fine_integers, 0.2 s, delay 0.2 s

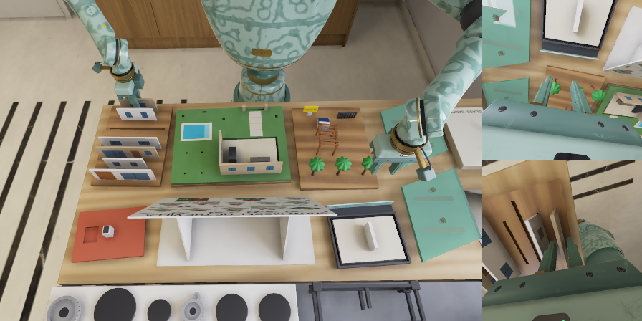R 277 -393 61, 0 0 -100, -99 -11 0, 20. L 500 338 172, 0 0 -100, 11 -99 0, 36. Base. Camera 915 48 878, -49 -8 -87, -13 99 -2
27727,-39335,6115,23412,-20922,-13,2034,49968,33788,17188,31351,1773,31,3575,0,0,0

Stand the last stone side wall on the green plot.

27719,-39338,6098,23459,-20963,-42,34,49972,33786,17183,31351,1774,29,3575,3,-7,-5
